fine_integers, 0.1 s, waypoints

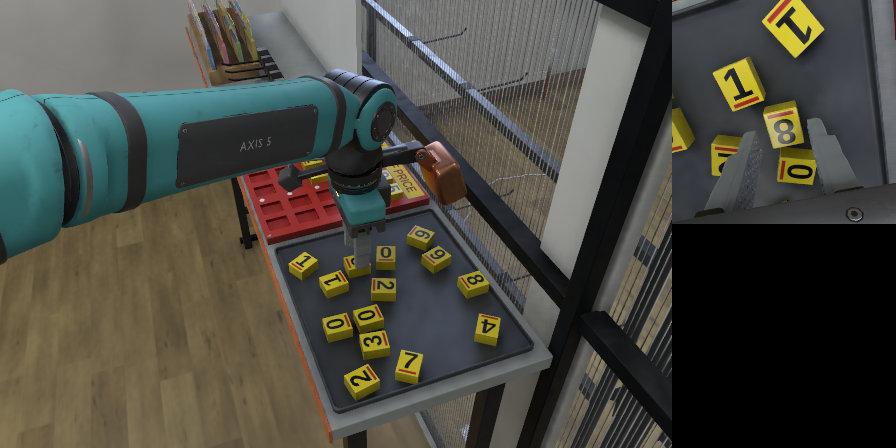R 450 492 46, 0 0 -100, -28 96 0, 38. Camera 449 -105 606, -3 76 -65, 100 1 -4
45006,49188,4641,4444,-31063,0,3802

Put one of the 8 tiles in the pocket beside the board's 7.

45044,49211,2828,4420,-31069,1,3802
